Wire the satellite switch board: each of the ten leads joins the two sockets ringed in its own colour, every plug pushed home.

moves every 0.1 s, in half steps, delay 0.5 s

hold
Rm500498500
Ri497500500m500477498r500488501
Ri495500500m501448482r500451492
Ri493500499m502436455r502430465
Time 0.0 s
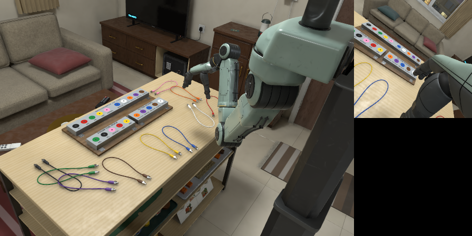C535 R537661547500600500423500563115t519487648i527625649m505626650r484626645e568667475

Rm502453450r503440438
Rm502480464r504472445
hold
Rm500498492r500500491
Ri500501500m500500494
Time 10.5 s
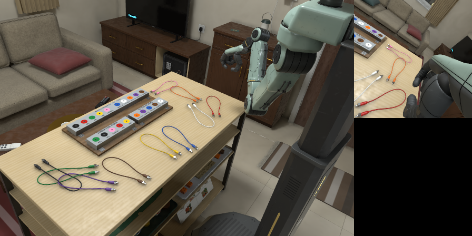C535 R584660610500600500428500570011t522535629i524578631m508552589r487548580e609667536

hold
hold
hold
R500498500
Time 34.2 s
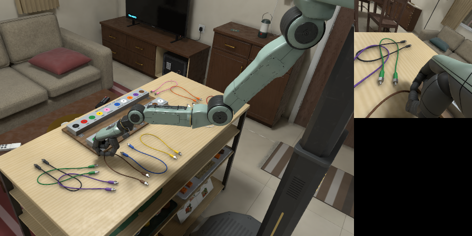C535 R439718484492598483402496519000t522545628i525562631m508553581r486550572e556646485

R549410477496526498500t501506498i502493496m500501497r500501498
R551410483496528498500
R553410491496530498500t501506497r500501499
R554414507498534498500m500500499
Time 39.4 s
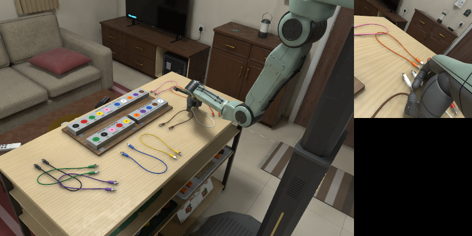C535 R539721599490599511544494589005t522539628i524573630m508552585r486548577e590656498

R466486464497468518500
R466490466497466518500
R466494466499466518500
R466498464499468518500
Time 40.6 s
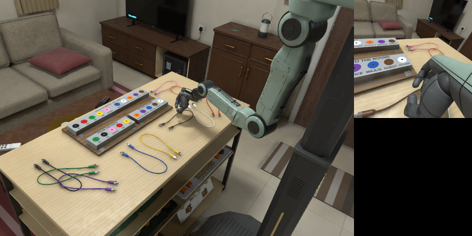C535 R517712576460591489479503598007t522538628i524575631m508553589r486548579e601659485

R487506485500488508500
R494502494
hold
hold
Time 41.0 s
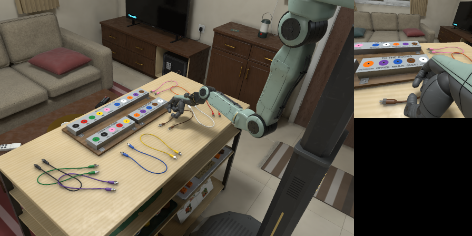C535 R509715568453585478456499590007t522538628i524575631m508553589r486548579e602659485

R498502498
R489514489500498500500
R477526479500496500500
R472532472500496500500
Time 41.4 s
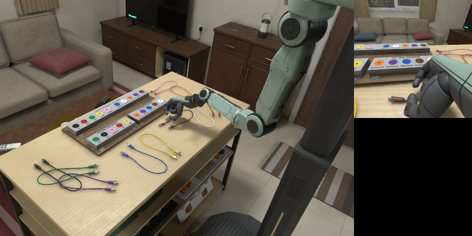C535 R506716565451583474450497586007t522538628i524575631m508553589r486548579e601659486

R472534472500496500500
R479530481
R490524491
R496520496
R500524494
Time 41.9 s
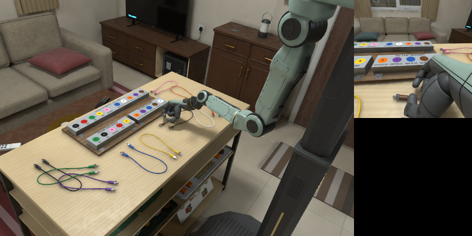C535 R503720562451583473448497585007t522538628i524575631m508553589r486548579e601659487

R498514498t499499501
Rt499501501i500498500
Rt499504501i500495500
hold
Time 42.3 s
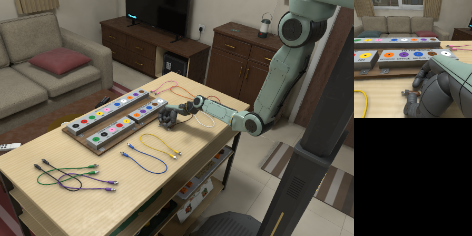C535 R499726559452583472447497585006t523539628i524575631m508553589r486548579e599658488

Rt499503501i501495500
Ri501495500
Rt498502501i500495500
Rt498500500i500497499
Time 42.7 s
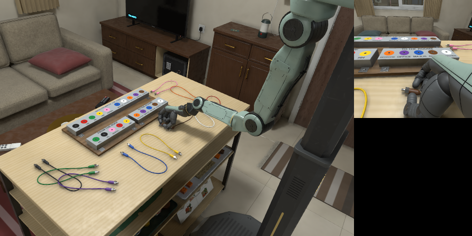C535 R499727559452583473447497585006t523538628i524574631m508553589r486548579e599658488

Rt499505498i501493496m500500497r500501498
Rt500510496i502489494m500500496r500500496
Rt500511496i502489494
R500512496m500500496r500500497
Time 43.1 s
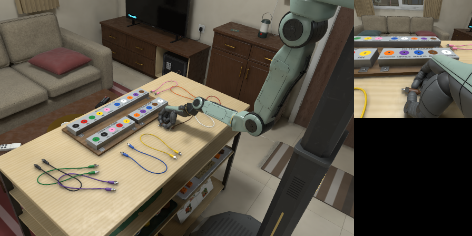C535 R499727559452583473447496585000t524541628i525569631m508553589r486548579e599658488

R500504496m500500496r501500497
R500496496m500500496r501501497
R500486498t500511495i502490495m500500496r500501497
R500476500t500510496i502491496m500500496r500501497
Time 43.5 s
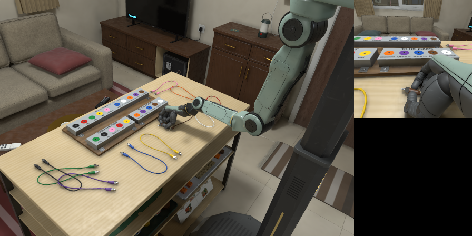C535 R499727559452583473447496585000t524541628i525567630m508553586r486549576e599658488

R500472500t499506497i501494497r500501497
R500474500t500505498i501495498m500500497r500501497
R500484500t500505498m500501498
R500494500m500501498r500501498
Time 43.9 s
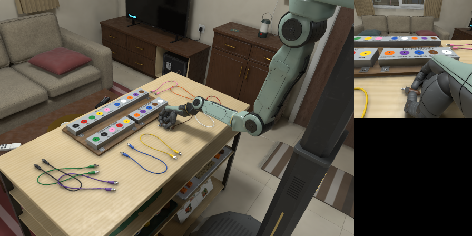C535 R499727558452583472447497585000t523542628i525566630m508553581r487549573e599659488

hold
hold
R500494504506496500500
R498486506514490501500
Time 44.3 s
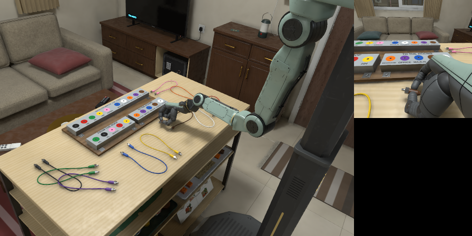C535 R499721558452583473447497585000t523542629i525567631m508553577r487550569e600659486

R495478510522484499500
R495474512528480498500
R495472512530480498500
R497472512530480500500t500506497
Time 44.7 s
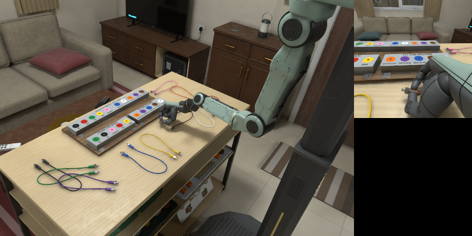C535 R499721558452583473446497584000t523542629i525567631m508554576r487551567e600659486

R495472512530480500500
R495472514530480498500
R495470514530480498500
R495472512530480498500
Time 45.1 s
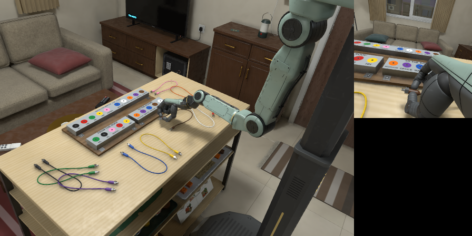C535 R498716561456588482436483575000t523542629i525567631m508554576r487551567e600659486

R495474512530480498500i501494497
R497478514530480498500t501508497i501493496
R497480514530482498500t501509496i501492495
R495482514530482498500t501510495i502491495
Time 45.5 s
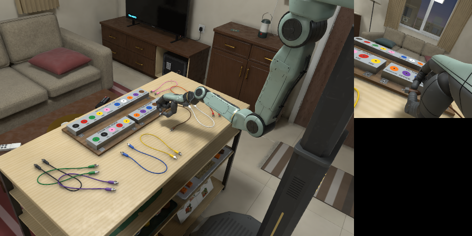C535 R497710565458591497425468558000t523542629i525567631m508554576r487551567e600659486

R495484512530480498500t501508496i502492496
R495486512530480496500i501493496
R495486514532482496500i500492496
R495488516532482496500i500493496
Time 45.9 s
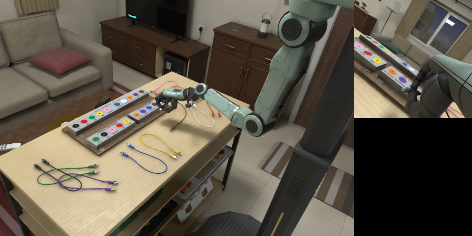C535 R497704568460591512417458537000t523542629i525567631m508554576r487551567e600659487

R495490516530482496500i501492496
R495492516530482496500t500505498i501495498
R495494516530482496500
R495496516532482496500t500506497i501494497
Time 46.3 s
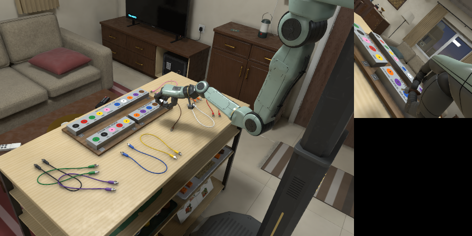C535 R495701572459587528412454514000t523542629i525567631m508554576r487551567e599658488

R495496516532482496500t500505497i501495497
R495498516530482496500t500506497i501494497
R495500518530482496500t500505497i501495497
R495500518532482496500
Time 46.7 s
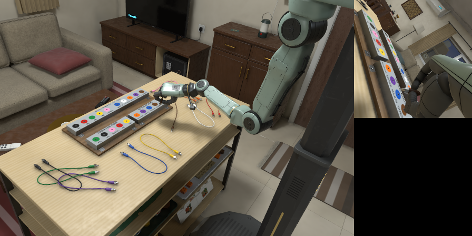C535 R494698576457580542410457491000t523542629i525567631m508554576r487551567e598658490

R495500516532482496500
R495502518532482496500
R495504518532482494500
R495504516530484494500
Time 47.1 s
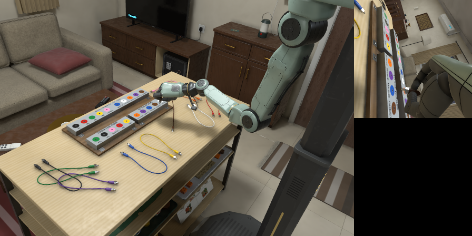C535 R493697580453570554412464469000t523542629i525567631m508554576r487551567e597658492

R495502514524486497500
R498504508516490499500
R500502504508496498500
hold
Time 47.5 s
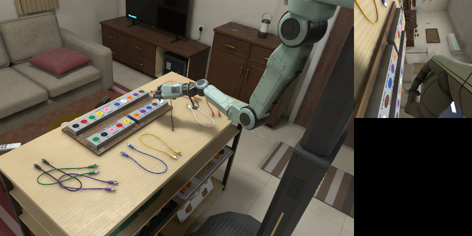C535 R492697584447557563417477450000t523541629i525566631m508554576r487551567e595657496

R500498500
R500498500500500500500
R500502500
R496516506502500498500
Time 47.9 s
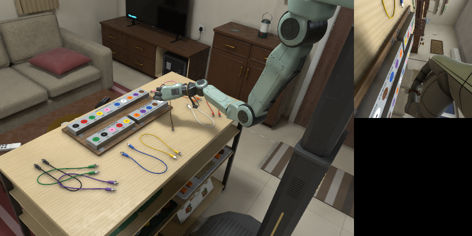C535 R490697587442547566421488439000t523541629i525566631m508554576r487551567e593656499

R489530511502498494500
R485532517500498494500
R481528521500500494500t500506498
R481520521t500507497i501494497
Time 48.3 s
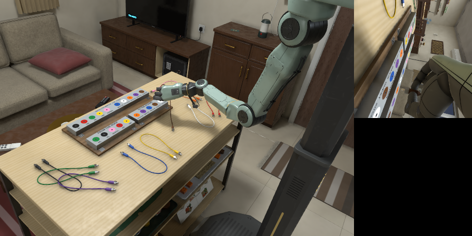C535 R491697587442547566421489439000t523541629i525566631m508554576r487551567e593656499

R483516519t500509496i501493496
R489512513t500507497i501494497
R494508508t500505498i501495498
R498508502
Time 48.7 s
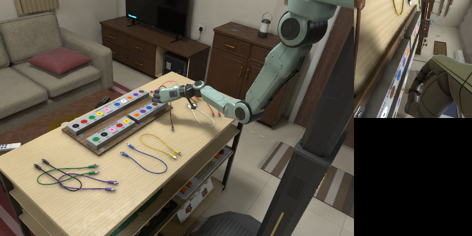C535 R488703590443548567421492439000t523541629i525566630m508554576r487551567e591655502

R500508500
R500508500
R500508500
R500506500
